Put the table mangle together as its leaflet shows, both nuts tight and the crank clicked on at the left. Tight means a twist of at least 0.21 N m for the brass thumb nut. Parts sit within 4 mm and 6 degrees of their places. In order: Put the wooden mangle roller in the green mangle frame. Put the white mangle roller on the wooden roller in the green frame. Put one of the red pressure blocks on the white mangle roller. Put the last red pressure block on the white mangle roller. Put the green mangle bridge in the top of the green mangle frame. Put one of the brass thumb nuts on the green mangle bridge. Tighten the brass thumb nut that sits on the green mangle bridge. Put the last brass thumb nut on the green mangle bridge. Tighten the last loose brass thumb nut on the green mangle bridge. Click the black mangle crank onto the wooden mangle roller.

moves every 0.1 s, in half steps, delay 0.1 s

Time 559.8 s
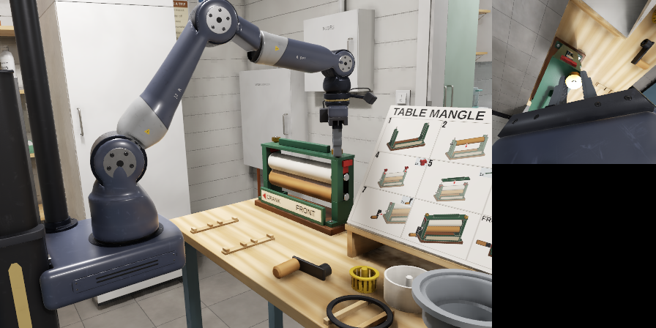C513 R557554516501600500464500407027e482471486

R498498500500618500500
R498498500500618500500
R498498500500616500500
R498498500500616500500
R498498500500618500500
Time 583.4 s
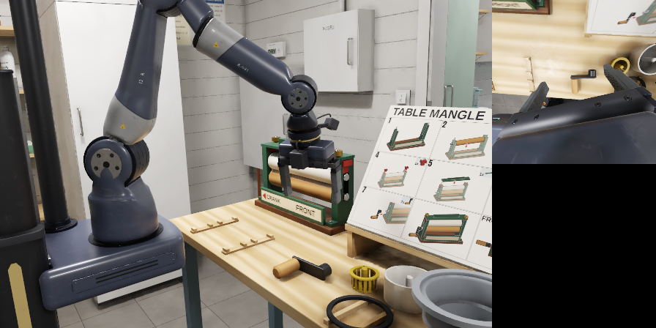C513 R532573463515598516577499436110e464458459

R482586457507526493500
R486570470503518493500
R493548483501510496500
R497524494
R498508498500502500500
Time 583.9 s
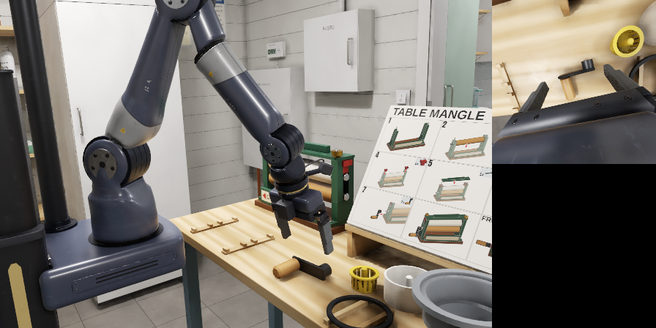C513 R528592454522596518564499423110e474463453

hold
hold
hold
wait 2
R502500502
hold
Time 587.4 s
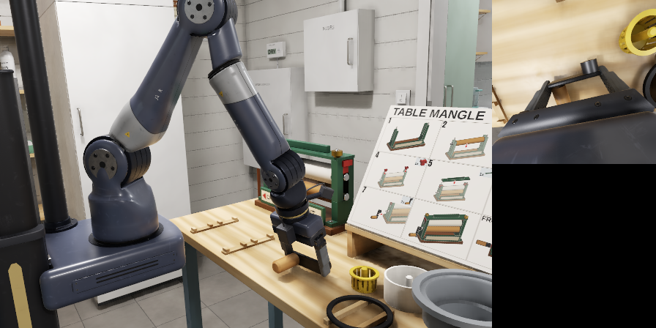C513 R527598455521596518566499425092e478466453

R442428539491468508500
R424442551488458510500
R417456558486450511500
R416466564488444510500
R424472575489436508500
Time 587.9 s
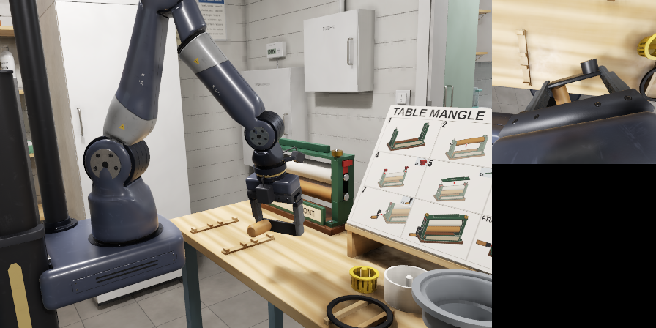C513 R508583469507599512591499458092e457455464

R432474586491428506500
R444478594493424505500
R453480598497420505500
R460482603501414504500
R467484606501412504500
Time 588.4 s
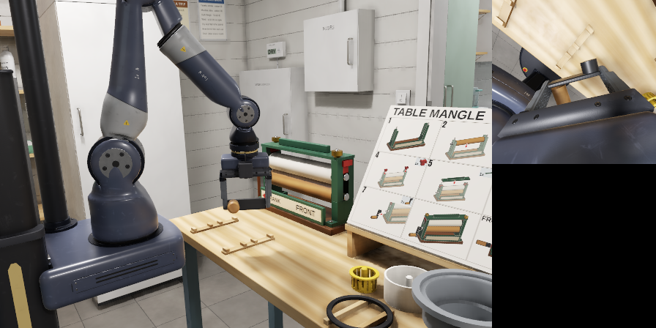C513 R494578492498600506598501521092e446452472

R471484609501412504500
R475486608503410506500
R478488610503410508500
R482488611501410508500
R484488611501410508500
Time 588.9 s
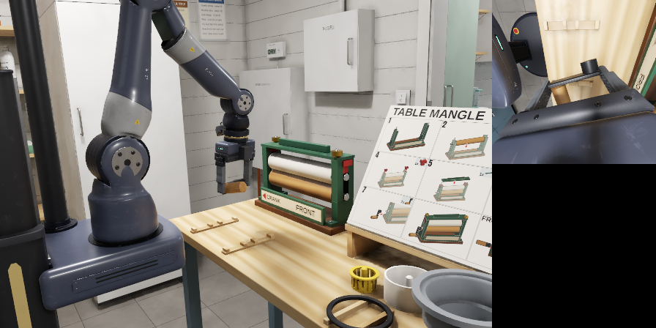C513 R486574521491600500550504586092e449454484

R486490610501410508500
R490492610499410508500
R494494609497410507500
R496496609497412505500
R498498608497412505500
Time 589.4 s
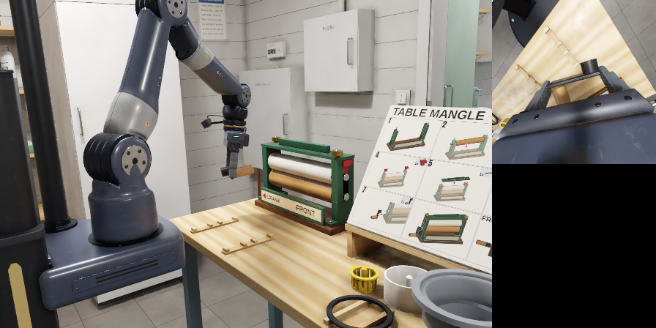C513 R483571554490599487460508591092e453463504

R504500607494414503500
R509502606494416503500
R514506607494416501500
R520512606496418499500
R526518605495422497500
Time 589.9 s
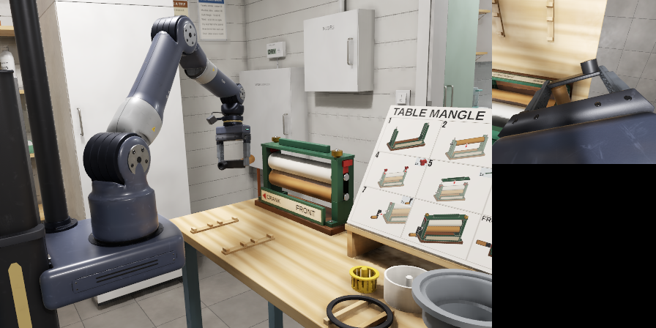C513 R485573580501597477409511541092e454479526

R535522603495424497500
R544528598495428495500
R552532592497430492500
R561532576499434492500
R569528552499440494500
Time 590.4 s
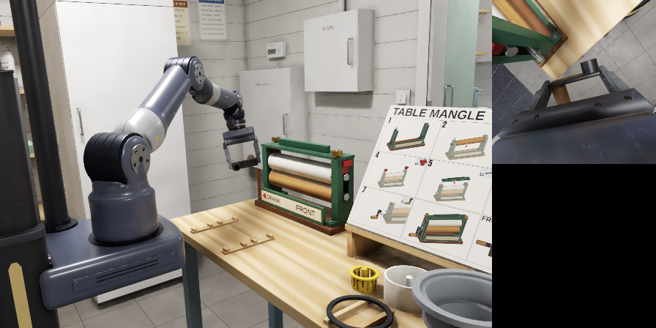C513 R496580608521596479405515473092e457505543

R570520514501454496500
R564512482501470496500
R548502465502486498500
R530498464502496498500
R514498477
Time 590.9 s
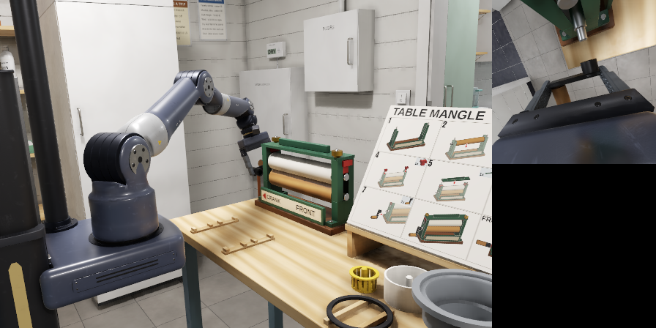C513 R512585608529595487418517445092e462504541

R504498489
hold
hold
R500496498
hold
hold
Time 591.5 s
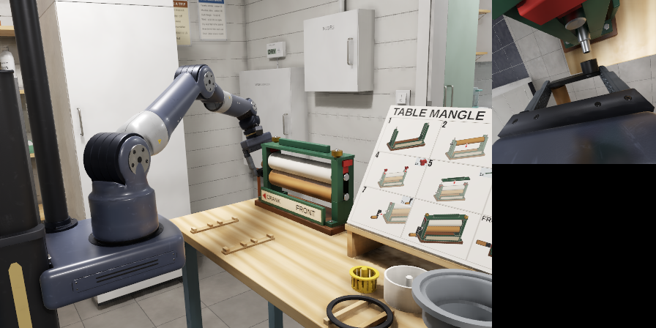C513 R513585606530595487418518445092e462503540

hold
hold
R499496496
hold
R499496496
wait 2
R502496489
R505496483
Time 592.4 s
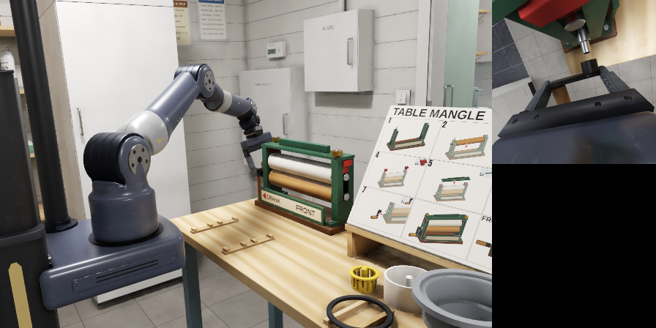C513 R513585605530595487418518445092e462502540

R507496482
R508498486
R508496486
R508496486
R506496487
